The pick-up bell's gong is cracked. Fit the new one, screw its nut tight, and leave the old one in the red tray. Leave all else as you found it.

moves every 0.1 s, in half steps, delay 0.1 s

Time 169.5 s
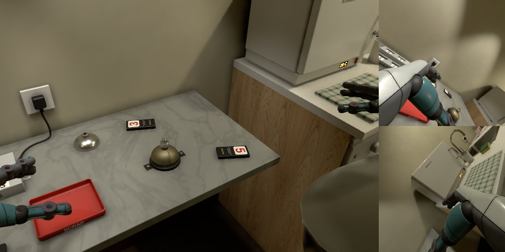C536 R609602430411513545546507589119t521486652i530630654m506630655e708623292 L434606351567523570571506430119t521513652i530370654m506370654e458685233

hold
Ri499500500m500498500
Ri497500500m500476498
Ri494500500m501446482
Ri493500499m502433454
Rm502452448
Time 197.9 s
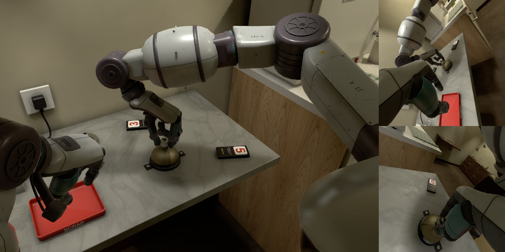C536 R486639427500600500597500474009t522537653i524578654m509556579e565562419 L448610354476595521450506414019t521469653i522415655m509446593e420638247

R500500500500520500500t501499500e504508502
R500500500500540500500i500501500
R500500500500570500500t501499500
R500500500500594500500t500496500i499504500
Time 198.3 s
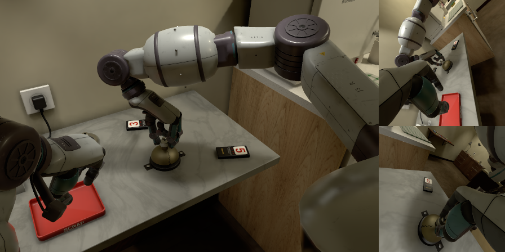C536 R486639427500600500591500459012t522535654i524579655m509555580e565563419 L448610354476595521450506414019t521469653i522415655m509446593e420638247

R501500502498606501500t500496500i499504500
R501500502498608501500m500500502
R501500502498608501500t500499500m500499507
R500500500499606503500t499500500m500500507e598512514
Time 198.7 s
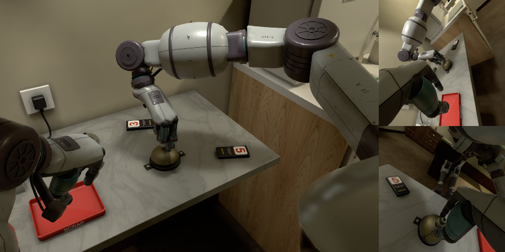C536 R486639427501600501543500410018t522531654i523583655m509555580e574565422 L448611354476595521450506414019t521469653i522415655m509446593e420638247

R501500502498606504500m500497506
R501498502498608504500m500498505
R501500502498608504500m500499504
R501498502499604503500
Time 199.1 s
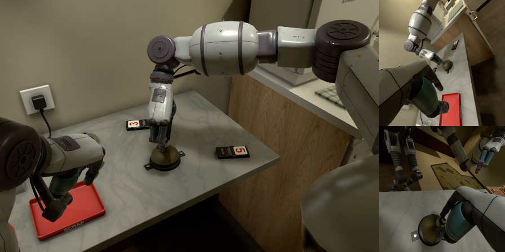C536 R486640427501600501468501405017t522531654i523584655m509552588e594566424 L448610354476595521450506414019t521469653i522415655m509446593e420637247

R503498501499598503500m500501502
R502498499500592504500m500501502
R502500499500580504500m500501502
R500500500500570504500m500501502
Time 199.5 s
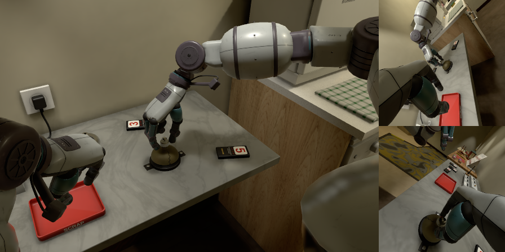C536 R486639428502600500414502449017t522531654i523584655m509553591e613563422 L448610354476595521450506414019t521469653i522415655m509446593e420637247

R500500500500566504500m500501501
R500500500501562502500
R502498499501558502500e513454483
R502498499503556501500
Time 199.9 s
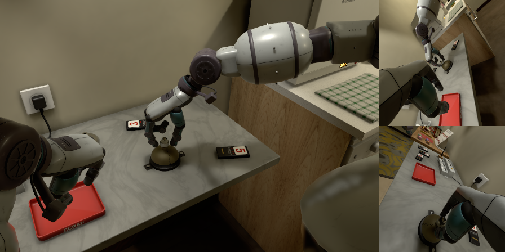C536 R486640428500600499400500495018t522531654i523584655m509554593e620555418 L448610354476595521450506414019t521469653i522415655m509446593e420637247

R502500499503554501500
R500498500502556499500e494478494
R499500498500558500500e497516507
R501502502501560502500e497538514
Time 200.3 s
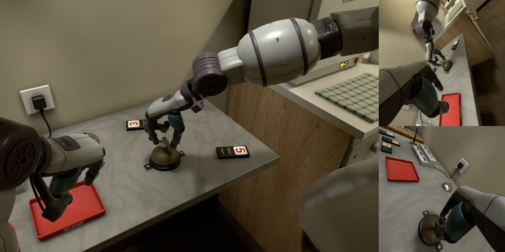C536 R486639427500600499406501534018t522531654i523584655m509554593e619547416 L448610354476595521450506414019t521469653i522415655m509446593e420638247

R501502502503564501500e487544517
R500500500502578499500e462534519
R500500500502592499500
R499498498502600499500
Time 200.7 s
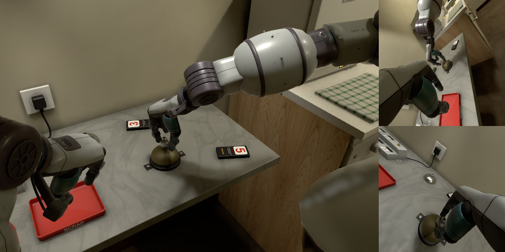C536 R487640428500600499433501574018t522531654i523584655m509554593e616555419 L448610354476595521450506414019t521469653i522415655m509446593e420638247

R500500496502604499500e388460498
R501500497501606497500
R501502497501606494500e375478492
R499500498501606494500
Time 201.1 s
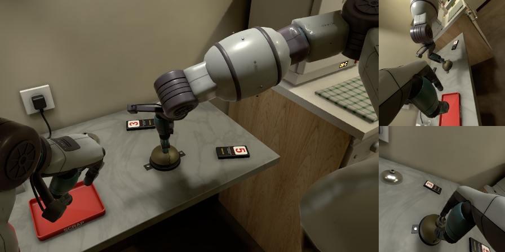C536 R487639427498600499500501600018t522531654i523584655m509554593e596549419 L448610354476595521450506414019t521469653i522415655m509446593e420638247

R501502497500606496500
R498500497500606496500e400492482
R500498496500600496500
R498498497500564496500
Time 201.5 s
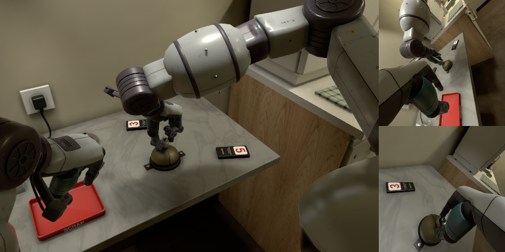C536 R487639427499600500569501572018t522531654i523584655m509554593e575547417 L448610354476595521450506414019t521469653i522415655m509446593e420638247

hold
R502500499499504498500
hold
hold
